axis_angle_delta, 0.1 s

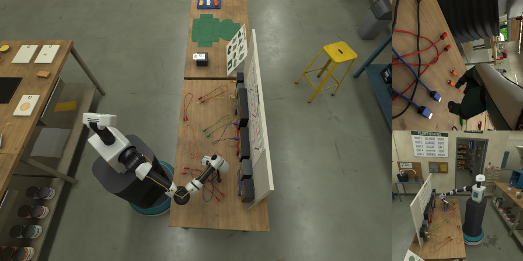R 395 -409 89, 41 33 -85, -63 78 0, 19, tips 15 23 124, 15 71 126, 7 43 74, -10 40 66, -21 39 60. Base. Camera 8 -759 1562, 31 35 -88, 68 -73 -5

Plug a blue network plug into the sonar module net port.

position: 0.6 0.4 -2.3; rotation: 0.66 -0.73 0.20 10.1; gripper: 1.9; thumb: 0.0 0.0 0.0; index: 0.0 0.0 0.0; middle: 0.0 0.0 0.0; ring: 0.0 0.0 0.0; little: 0.0 0.0 0.0
base: 0.0 0.0 0.0
